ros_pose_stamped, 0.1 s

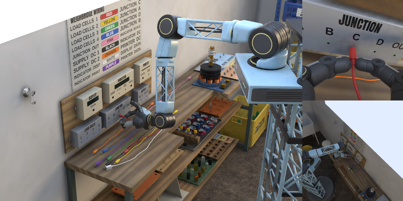R 699 -308 887, 77 -57 -27, -53 -82 21, 5, tips 0 -14 159, 30 99 175, 0 14 161, -30 95 176. Base. Camera 537 1766 2041, 1 -89 -45, -100 -1 1
pose: {position: {x: 0.6988, y: -0.3078, z: 0.8870}, orientation: {x: 0.778, y: -0.165, z: 0.551, w: 0.252}}
gripper: {position: 0.0047}
thumb: {thumb_x: 0.0000, thumb_y: -0.0143, thumb_z: 0.1585}
index: {index_x: 0.0303, index_y: 0.0993, index_z: 0.1750}
middle: {middle_x: 0.0000, middle_y: 0.0137, middle_z: 0.1612}
ring: {ring_x: -0.0303, ring_y: 0.0951, ring_z: 0.1756}
base: {forward: 0.0000, left: 0.0000, turn_left: 0.000}

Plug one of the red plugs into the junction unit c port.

pose: {position: {x: 0.7099, y: -0.3147, z: 0.8879}, orientation: {x: 0.777, y: -0.165, z: 0.553, w: 0.253}}
gripper: {position: 0.0000}
thumb: {thumb_x: 0.0000, thumb_y: 0.0077, thumb_z: 0.1425}
index: {index_x: 0.0303, index_y: 0.0991, index_z: 0.1751}
middle: {middle_x: 0.0000, middle_y: -0.0214, middle_z: 0.1341}
ring: {ring_x: -0.0303, ring_y: 0.0952, ring_z: 0.1755}
base: {forward: 0.0001, left: 0.0000, turn_left: 0.000}
